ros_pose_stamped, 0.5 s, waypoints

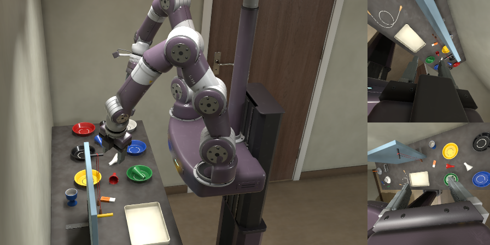R 258 -378 467, 30 32 -90, 8 -95 -31, 94. L 353 15 445, 4 -35 -94, 67 -68 28, 53. Camera 446 1210 1281, -22 -83 -51, -97 22 6
right_pose: {position: {x: 0.2575, y: -0.3777, z: 0.4670}, orientation: {x: -0.974, y: -0.015, z: -0.159, w: 0.160}}
right_gripper: {position: 0.0940}
left_pose: {position: {x: 0.3530, y: 0.0155, z: 0.4447}, orientation: {x: 0.916, y: 0.359, z: -0.047, w: 0.174}}
left_gripper: {position: 0.0529}

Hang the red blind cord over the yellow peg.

right_pose: {position: {x: 0.2562, y: -0.3829, z: 0.4670}, orientation: {x: -0.974, y: -0.009, z: -0.162, w: 0.156}}
left_pose: {position: {x: 0.3629, y: -0.0285, z: 0.4086}, orientation: {x: 0.829, y: 0.498, z: -0.066, w: 0.245}}
left_gripper: {position: 0.0419}
